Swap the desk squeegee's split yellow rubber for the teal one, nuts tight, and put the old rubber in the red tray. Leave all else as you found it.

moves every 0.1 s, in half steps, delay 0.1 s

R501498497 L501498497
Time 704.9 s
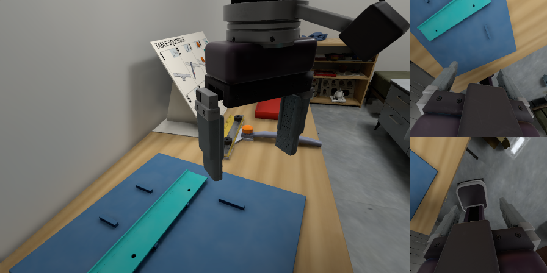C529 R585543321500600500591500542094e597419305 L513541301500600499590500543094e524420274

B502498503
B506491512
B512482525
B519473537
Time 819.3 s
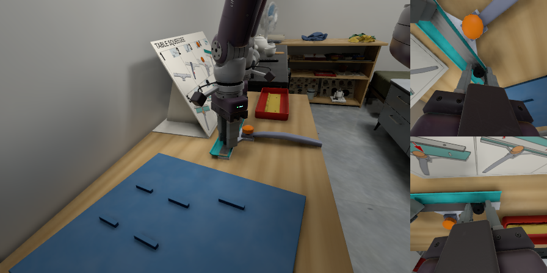C529 R523575408500600500506500600032e549454395 L513576371500600500553500415032e533458341

R501498497500384500500 L501498497502384499500
R501498497500386500500 L501498497500384500500
R501498497500386500500 L502498499499386498500
R502498499500386500500 L502498499502386499500
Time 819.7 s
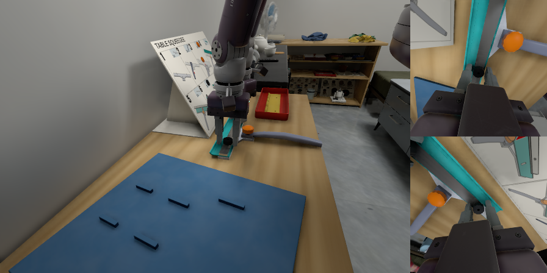C529 R523575408500600500429500571032e549454395 L513576371499600500599501483032e533458341

R502498499500386500500 L501498497502386499500
R501498497500384500500 L501498497502384499500
R501498497498384501500 L501498497500384500500
R501498497498386501500 L501498497500386500500
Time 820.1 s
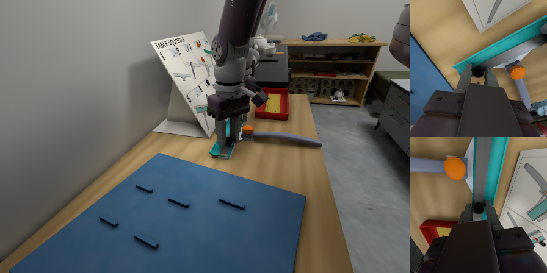C529 R523575408500600500400500505032e549454395 L513576371500600500585500553032e533458341

R502498499500386500500 L502498499502386499500
R502498499500388500500 L502498499502388499500
R501498497500422500500 L501498497502422499500
R501498497501468502500
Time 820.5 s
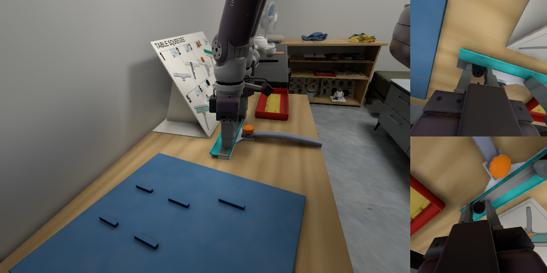C529 R523575408501600500434500424032e549454395 L513576371499600500510500599032e533458341

R501498497501494502500 L501498497500494500500
R502498499500500500468 L501498497500500500468
hold
hold
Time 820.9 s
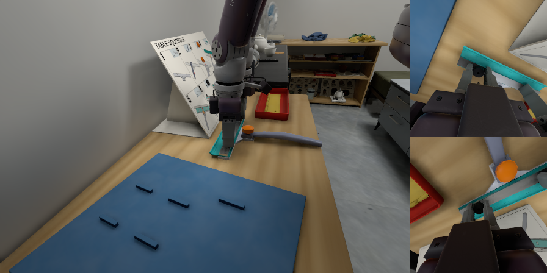C529 R523575408500600500440500420024e549454395 L513576371500600500503500600024e533458341

hold
R501498497500504500500 L502498499500502500500
R501498497500534500500 L502498499500534500500
R501498497500574500500 L502498499500574500500
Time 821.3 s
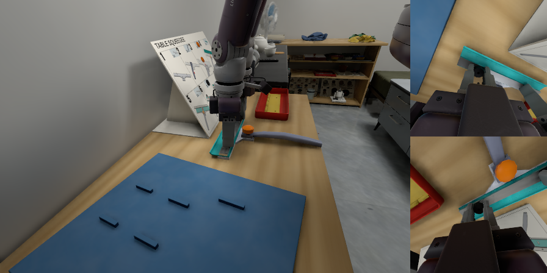C529 R523575408500600500437500422024e549454395 L513576371500600500506500600024e533458341

R501498497500596500500 L502498499500596500500
R501498497500602500500 L500498500500602500500
R501498497500604500500 L499498498498604501500
R501498497500604500500 L501498497498604501500
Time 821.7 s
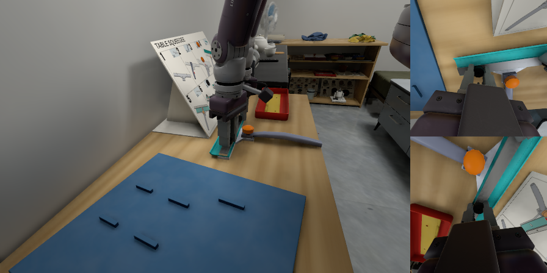C529 R523575408500600500402500480024e549454396 L513576371500600500568500573024e533458341

R501498497502602499500 L502498499499602503500
R501498497502602499500 L502498499501602502500
R501498497500604500500 L502498499501604502500
R499498498500604500500 L500498500499604503500
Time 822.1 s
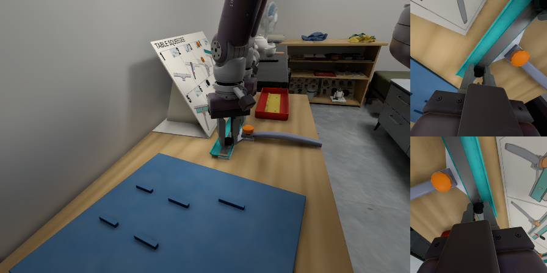C529 R523575408500600500415500552024e549454395 L513576371500600500600500507024e533458341

R499498498500602500500 L500498500499604503500
R501498497500602500500 L500498500501602502500
R501498497500604500500 L502498499501602502500
R501498497500604500500 L501498497501602502500
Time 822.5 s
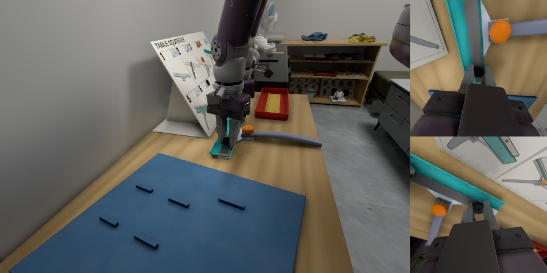C529 R523575408500600500464500593024e549454396 L513576371500600499583500444024e533458341

R501498497500602500500 L502498499501604502500
R501498497499600498500 L502498499501602502500
R499498498499570498500 L502498499501570502500
R497498499502532499500 L502498499500530500500
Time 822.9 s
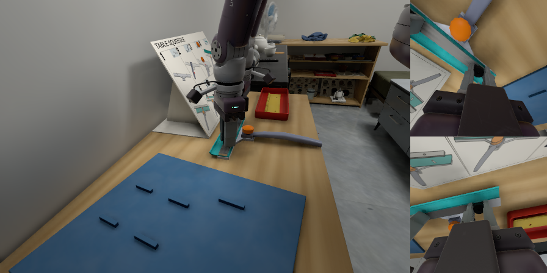C529 R523575408500600499542500591024e550454396 L513576371500600499517500401024e533458341

hold
R501498497500496500500 L501498497500496500500
hold
hold
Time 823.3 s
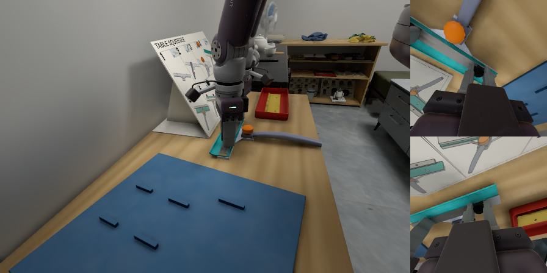C529 R523575408500600500547500588024e549454396 L512576371500600499512500401024e533458341

hold
hold
R504498498500522500500 L501498497500520500500
R504498498500546500500 L501498497500542500500
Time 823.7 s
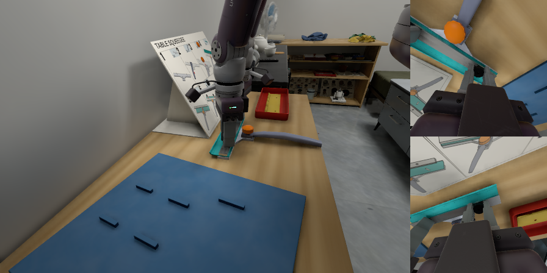C529 R523575408500600500548500588024e549454396 L512576371500600499511499401024e533458341

R499498498500560500500 L503498497500552500500
R497498499500558500500 L503498497500552500500
R496498500501538502500 L504498498500534500500
R496498500501518502500
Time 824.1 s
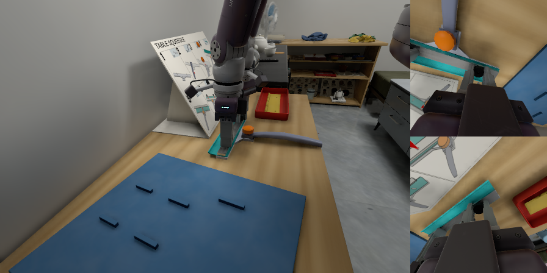C529 R524575408501600499576500565024e549454396 L512576371500600500478500402024e533459341

L505498498500506500500
R496498500
R501498497500500500500 L501498497500500500500
hold
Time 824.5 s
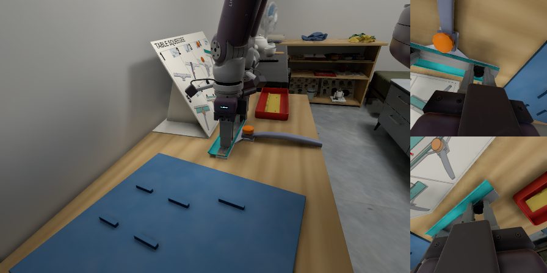C529 R524575408501600499578500562024e549454396 L512576371499600500476500403024e533458341

hold
hold
R502498499500500500520 L502498499500500500521
hold
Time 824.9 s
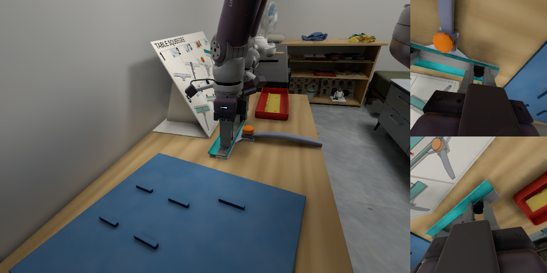C529 R524575408501600499578500562024e549454396 L512576371499600500476500403024e533459341

hold
hold
hold
R499492498501500502500 L503492497
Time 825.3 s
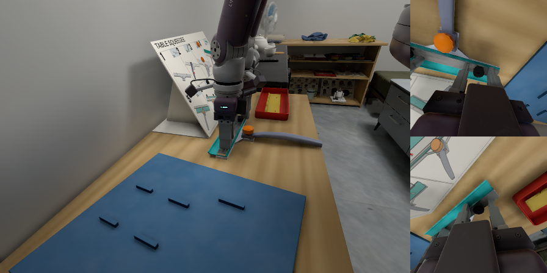C529 R524575408501600499578500562044e549454396 L512576371499600500476499403045e533459341

R496484500501502502500 L505486496500502500500
R498470501 L505472496
R503458501 L506458493
R513446505 L507444486
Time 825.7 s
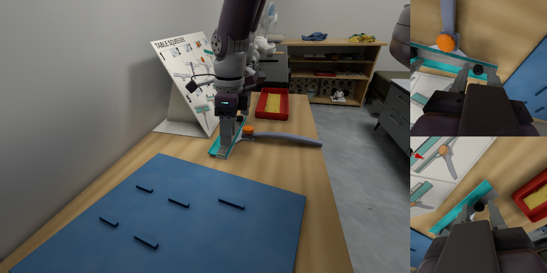C529 R523571408500600499579500561044e550452396 L513572371499600500475500403045e533456341

R522438510 L513438475
R534432518 L518434461
R544428524 L522430451
R546432525 L523434448
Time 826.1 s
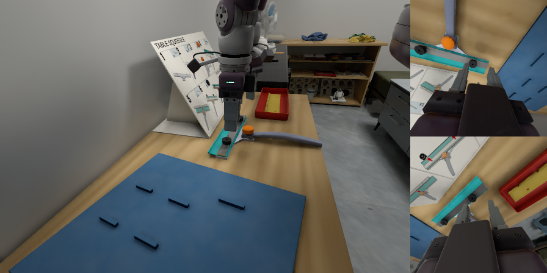C529 R529558411500600499579501561044e556440396 L515559365499600500475500403045e536443336

R545438524502500499500 L522440451499500498500
R534454518 L516454462
R523470512 L510470474
R511484506 L504486485
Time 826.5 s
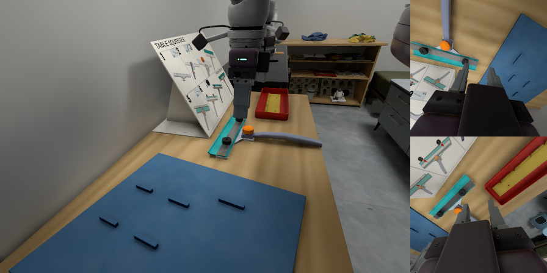C529 R536547416499600500579501561044e565429397 L519549357499600501475500403045e539430328

hold
hold
hold
R501498497
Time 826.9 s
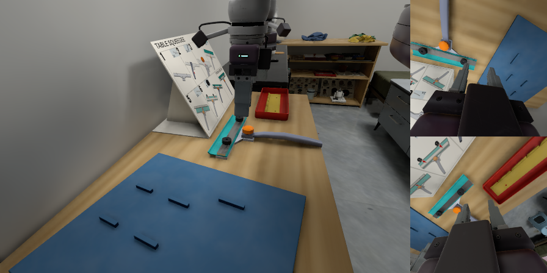C529 R538545417500600500579500561044e566428397 L519547356500600500475500403045e540429327

hold
hold
hold
hold
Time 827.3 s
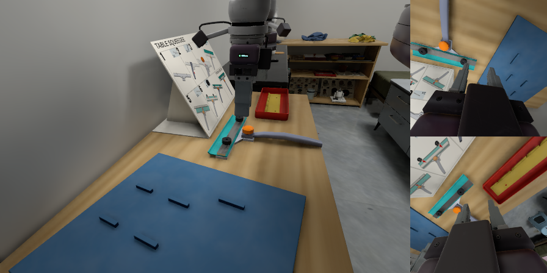C529 R538545416500600500579500561044e566428397 L519547356500600500475500403045e540429327

hold
hold
hold
hold
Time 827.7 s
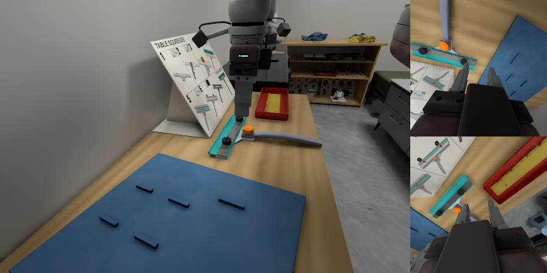C529 R538545416500600500579500561044e566428397 L519547356500600500475500403045e540429327

hold
hold
hold
hold
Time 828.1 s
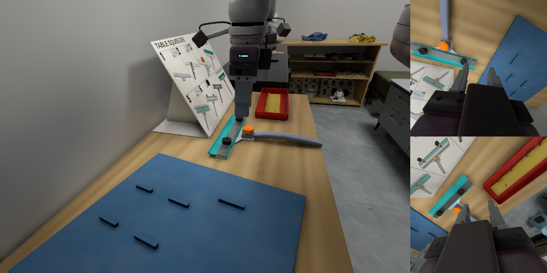C529 R538545416500600500579500561044e566428397 L519547356500600500475500403045e540429327

done
